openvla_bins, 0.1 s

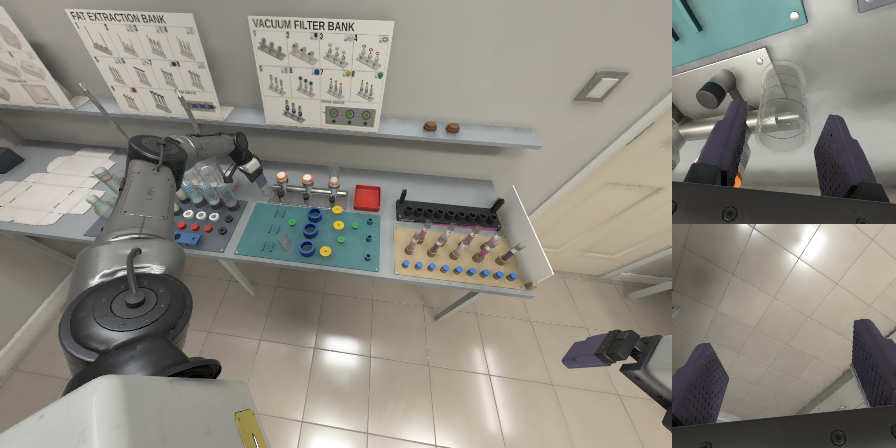R 329 195 249, 0 58 81, 57 67 -48, 94. L -318 -178 913, 22 59 78, -76 -39 51, 53. Head 55 54. Camera 1515, 0 -58 -81

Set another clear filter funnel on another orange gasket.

128 128 128 128 128 128 255 129 131 132 128 128 128 143 128 128
